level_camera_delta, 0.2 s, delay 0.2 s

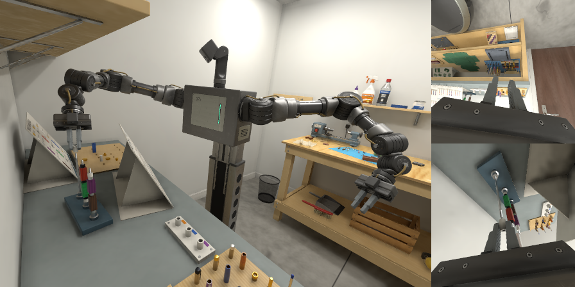R -484 249 668, 32 79 -52, 85 0 53, 12. L 557 367 611, -61 74 -28, 35 -7 -93, 22. Base. Camera 1341, 3 28 96, 100 -9 0

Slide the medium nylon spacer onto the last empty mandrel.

R500507500500500500496 L500500500 B500500500
